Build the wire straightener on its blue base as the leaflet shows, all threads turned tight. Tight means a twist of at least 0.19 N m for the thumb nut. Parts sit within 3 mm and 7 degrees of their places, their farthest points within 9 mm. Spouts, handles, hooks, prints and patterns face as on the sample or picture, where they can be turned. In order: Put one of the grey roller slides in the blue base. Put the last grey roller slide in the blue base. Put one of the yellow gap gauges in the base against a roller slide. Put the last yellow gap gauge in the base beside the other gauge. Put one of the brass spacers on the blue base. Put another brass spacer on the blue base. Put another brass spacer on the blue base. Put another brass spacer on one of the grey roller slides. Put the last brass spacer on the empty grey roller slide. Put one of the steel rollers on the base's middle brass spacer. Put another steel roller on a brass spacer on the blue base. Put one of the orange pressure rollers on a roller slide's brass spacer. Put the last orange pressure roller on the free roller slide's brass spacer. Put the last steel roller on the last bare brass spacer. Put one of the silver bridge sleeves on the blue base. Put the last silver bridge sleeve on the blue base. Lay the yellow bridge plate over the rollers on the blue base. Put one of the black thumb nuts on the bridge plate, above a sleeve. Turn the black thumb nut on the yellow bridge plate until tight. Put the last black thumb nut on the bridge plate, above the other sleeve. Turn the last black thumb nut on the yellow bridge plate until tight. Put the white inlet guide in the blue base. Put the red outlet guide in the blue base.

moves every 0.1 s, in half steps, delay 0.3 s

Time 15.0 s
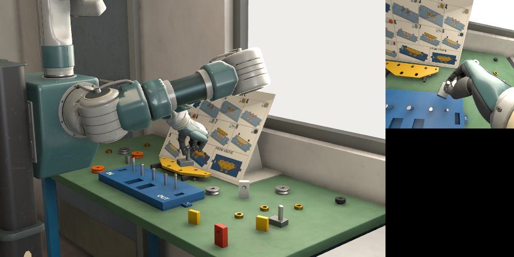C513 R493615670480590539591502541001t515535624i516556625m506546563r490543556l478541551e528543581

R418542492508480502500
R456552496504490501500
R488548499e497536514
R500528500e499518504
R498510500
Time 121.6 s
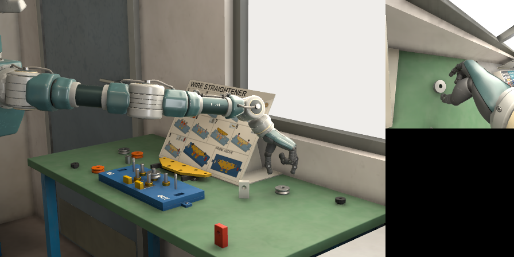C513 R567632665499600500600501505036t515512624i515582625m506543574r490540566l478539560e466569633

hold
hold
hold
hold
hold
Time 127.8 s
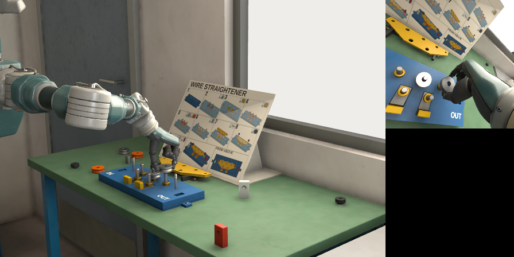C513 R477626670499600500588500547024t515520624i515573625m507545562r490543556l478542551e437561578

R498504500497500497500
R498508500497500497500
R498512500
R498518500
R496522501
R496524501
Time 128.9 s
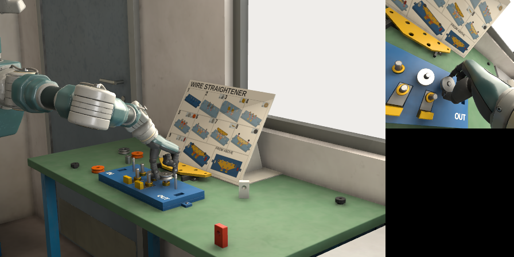C513 R477633669501600498588500547023t515520624i515573625m507545562r490543556l478542551e439562580

Rt500499500i500501500
Rt500498500i500502500
Rt500498500i500502500
Rt500495500i500505500m500499502r500499502l500499501
Rt500495500i500505500m500499506r500497503
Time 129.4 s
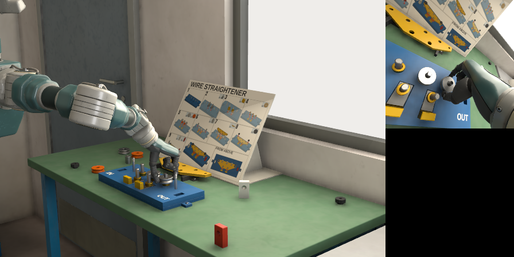C513 R477635670501600499588500547026t515519624i515575625m507545562r490543556l478542551e439562581

Rr500498506l501498505
Rm500500506r500499504l501499504
R498492500t500498500i500502500m500500506l501499506
R498476502r500501504
R492452510500496500500m500500503l500499504
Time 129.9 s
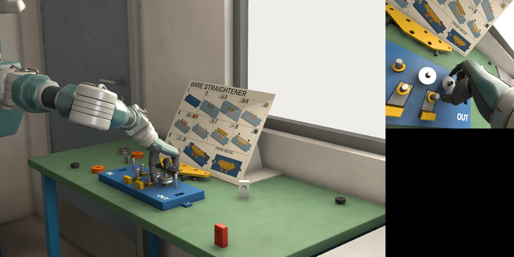C513 R477635670501600498588500547034t515513624i515581625m507544568r490540560l478540554e439562581

R483428529500488500500l500500502
R470422553500478500500r500500502
R458438579500468500500
R448462595500462500500
R445482600500458500500
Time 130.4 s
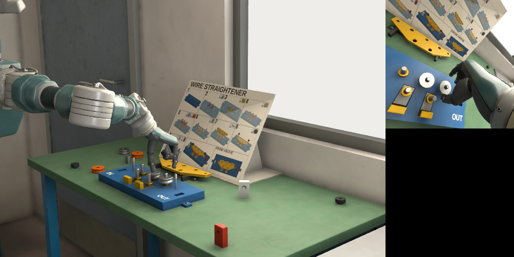C513 R476625673501600499586500552036t515511624i515582625m507544574r490541565l478539560e439561580

R441494598500458502500
R435500590502460502500e548500568
R430500583502460500500e543498567
R423498577502458500500e537498564
R417498570500458500500e534500567
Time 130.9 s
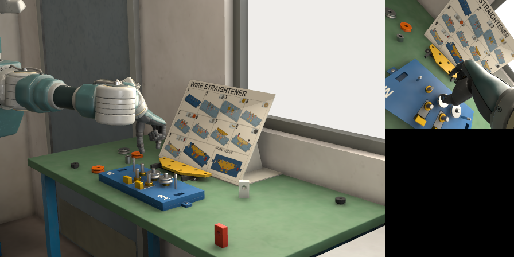C513 R463618697501600498564501577037t515511624i515582625m507544574r490541566l478539560e451563593

R410498562500460502500
R403500556502460502500
R398502551502460502500
R395506546502460500500
R394518544502460500500e516510584
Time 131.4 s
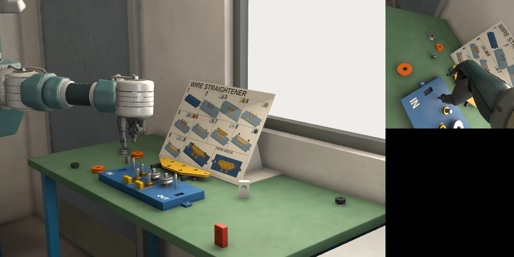C513 R443618715500600499533501594037t515511624i515582625m507544574r490541566l478539560e461562612

R407540539502464500500e512520576
R432570528500474500500e505536562
R460588516500484500500e500548535
R481582504e497544514
R492560498
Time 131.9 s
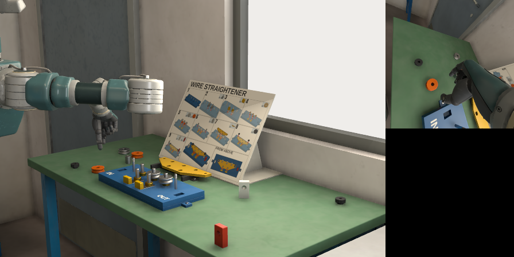C513 R419624726500600500500500600037t515511624i515582625m507544574r490541566l478539560e466565632

R498532500
R498512502
hold
R498500500
hold
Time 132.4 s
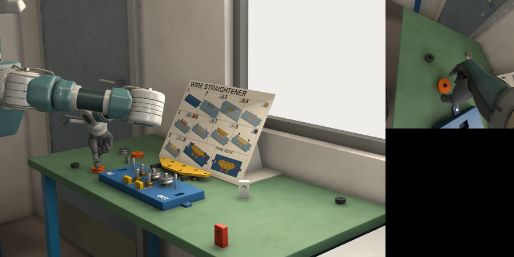C513 R416639727500600500495500600037t515511624i515582625m507544574r490541566l478539560e465574638

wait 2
R498512500
R498522498t500503500i500497500
R498526498t500505500i500495500
R498520498i500495500
R496512499t500504500i500495500
Rt500504500i500495500
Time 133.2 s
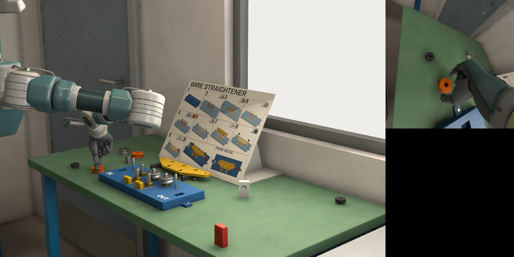C513 R416641727500600500495500600036t515512624i515582625m507544574r490541566l478539560e465576638

Rt500504500i500495500
Rt500504500i500498500
Rt501505499i501495499
Rt501510498i502489498m500500497r500500497l500500497
Rt501515497i502484497l501500497
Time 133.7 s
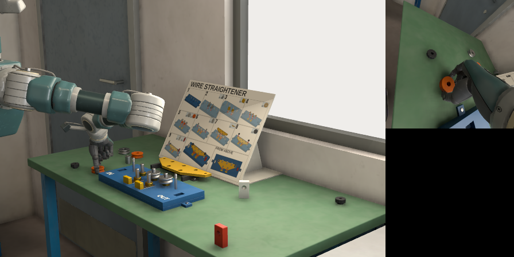C513 R416644727500600500495500600026t515518625i514575625m507544574r490541566l478539560e465577638

Rm500500497r500500497
Rt501516497i502484497m500500497r500500497l501501498
R498492500m500500497l501500498
R498476500m500500497r500500497l500500498
R506454493500498500500m500500497r500500497l500500498
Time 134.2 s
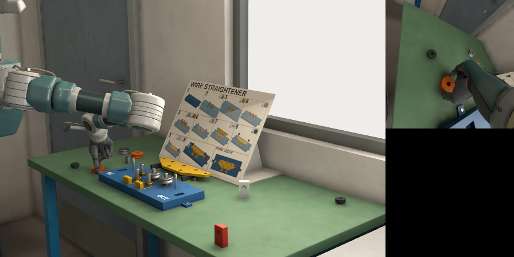C513 R416644727500600500495500600024t515519624i515573625m507544570r490541563l479539557e465577638

R517432479500494500500
R534428458500486500500t502516497m500500497r500501497l500501498
R549442437500480500500
R562464424500476500500
R568480417500474500500m500501498r500501499l500501498
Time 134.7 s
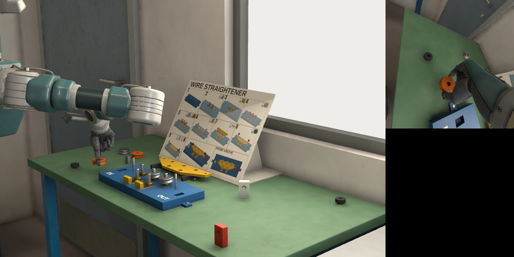C513 R419634725500600500493500600024t515519624i516573625m507544566r490540559l479540554e465572634

R570488415498472500500
R570490415498472500500
R570490417500472500500r499501499
R570492417500472500500
R568494415500472500500
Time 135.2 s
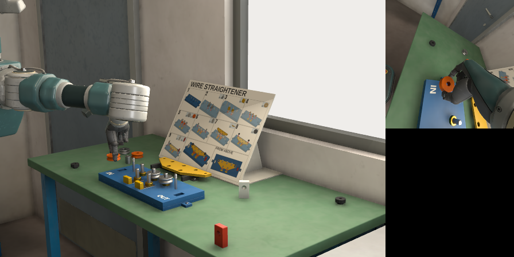C513 R435627704501600500472500596025t515519624i516573625m507545563r490542556l478542551e458564605

R570494415498472500500
R568496417498472500500
R566498423498474500500
R554502434500478500500
R539504451500484500500
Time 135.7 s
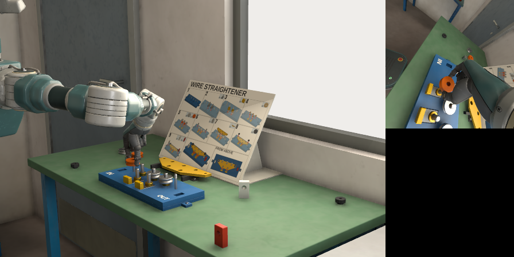C513 R452625685500600501453500588025t515519624i516573625m507545563r490543556l478542551e446562588

R521504472498490500500
R509504488
R500504498
hold
hold
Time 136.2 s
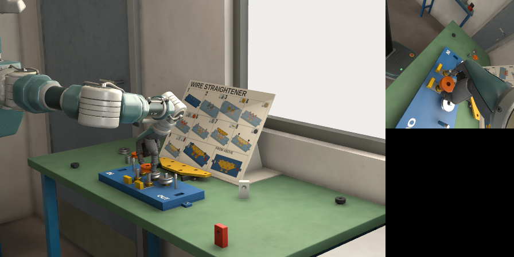C513 R464626670500600500439500579025t515519624i516573625m507545562r490543556l478542551e443562584

hold
Rt503516497
hold
hold
R496500499502498498500
R498504500505498497500
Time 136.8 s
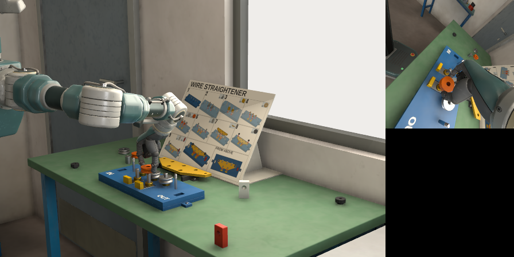C513 R465627670500600500439500579025t515519624i516573625m507545562r490543556l478542551e443562584

R498510500
R498514500
R496518499
R496522499
R496526499
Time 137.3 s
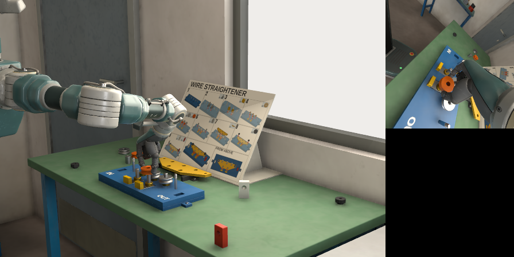C513 R465628670501600502438499578025t517519624i516573625m507545562r490543556l478542551e442562584

R496526501
R496518501
R496510501t501512498i501488498
R498506500t500504499i500496499
Rt500499500i500501500
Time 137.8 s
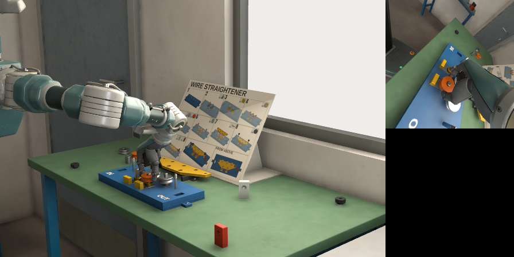C513 R465634670501600502438499578025t516519624i516573625m507545562r490543556l478542551e443562585

Rt500499500i500501500
Rt500498500i500502500
Rt500498500i500502500
Rt500495500i500506500m500499502r500499501l500499501
Rt500496500m500499506r500497503
Rt499498500m500498507r500498506l500499504
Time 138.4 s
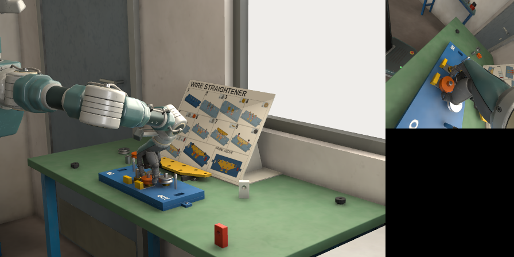C513 R465635670501600502438499578029t516516624i515575625m507545562r490543556l478542551e444562585

R496498501t499499500m500499507r500499504
R496484501t499499500i500502500m500500506r500500503l501499506
R497468505500502500500r500500502
R493444523500504500500r500500502l501499504
R489426549500506500500r500500502
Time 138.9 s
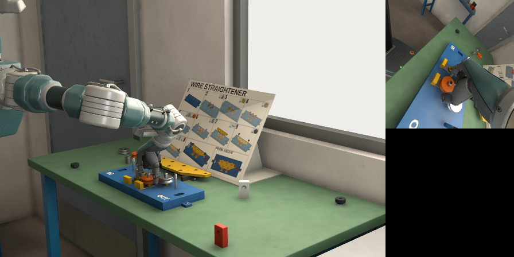C513 R464635670501600502438499578034t515512624i515581625m507543571r490540561l478540555e444562585

R483432576500508500500r500500502
R481450596500512500500r500500502
R476470609500514502500r500500502
R477482614500514500500
R476492616500514500500
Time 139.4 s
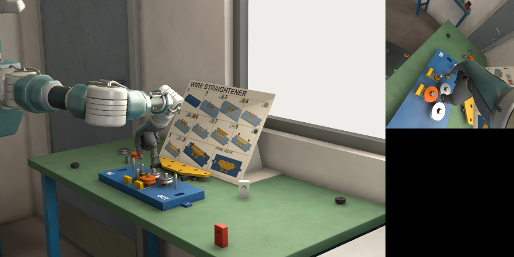C513 R463622678501600502441499581036t515512624i515582625m507543574r490540564l479539559e446562588

R475496613500516500500e546500588
R475498613500516500500e540496589
R475498613500516498500e535496594
R475500613500514500500e530500597
R475500613500514500500e524496604
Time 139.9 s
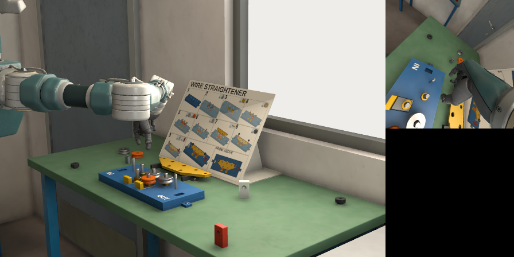C513 R458618710500600501453500588036t515512624i515582625m507543574r490540566l479539559e459563607

R477500614500514500500
R477498614502516498500
R475504613502516500500
R475508613500514500500
R475518611500514500500e490498610
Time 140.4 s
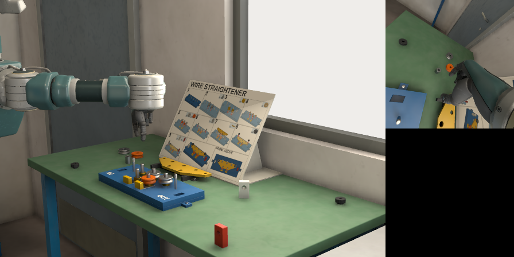C513 R452618739500600500464500593036t515512624i515582625m507543574r490540566l479539559e466562633

R477530605500514498500
R482556580500510498500
R487582550500508500500
R495586521
R497570505
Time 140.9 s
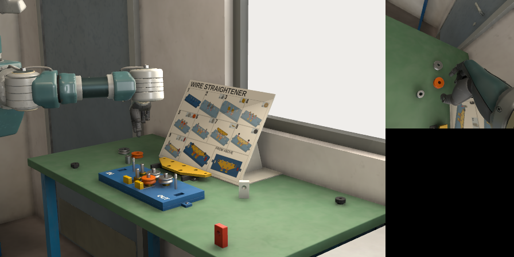C513 R448621764500600500475500597036t515512624i515582625m507543574r490540566l479539559e465562661

R498540498502500498500
R497518497
R498504500
hold
hold
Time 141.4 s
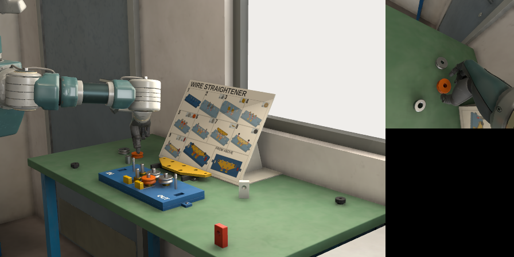C513 R447638771500600500478500598036t515512624i515582625m507543574r490540566l479539559e462571669

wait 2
R498512498
R498522498t500503500i500497500
R498528498t500505500i500495500e497510505
R496520499
Rt500504500i500495500
